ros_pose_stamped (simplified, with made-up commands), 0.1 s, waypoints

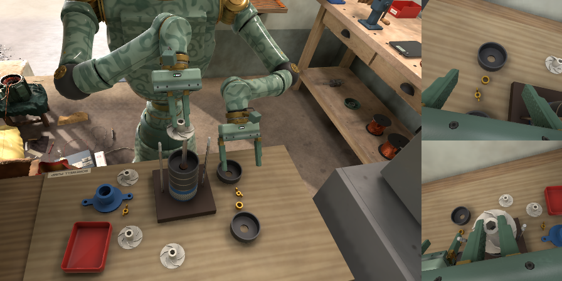R 549 -14 332, 71 0 -71, 0 -100 0, 18. L 581 163 170, 72 0 -70, 0 -100 0, 94. Base. Camera 998 -91 782, -63 22 -74, 23 97 10
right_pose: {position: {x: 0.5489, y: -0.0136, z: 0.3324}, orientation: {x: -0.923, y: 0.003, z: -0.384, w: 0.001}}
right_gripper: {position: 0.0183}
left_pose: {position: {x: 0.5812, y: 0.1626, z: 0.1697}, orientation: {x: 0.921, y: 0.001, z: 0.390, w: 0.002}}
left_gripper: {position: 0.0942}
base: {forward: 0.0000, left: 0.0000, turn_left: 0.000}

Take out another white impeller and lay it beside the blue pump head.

right_pose: {position: {x: 0.5317, y: -0.0731, z: 0.3226}, orientation: {x: -0.925, y: 0.006, z: -0.379, w: 0.003}}
right_gripper: {position: 0.0000}
left_pose: {position: {x: 0.5239, y: 0.1420, z: 0.2089}, orientation: {x: 0.920, y: 0.000, z: 0.391, w: -0.001}}
base: {forward: -0.0002, left: 0.0000, turn_left: 0.000}
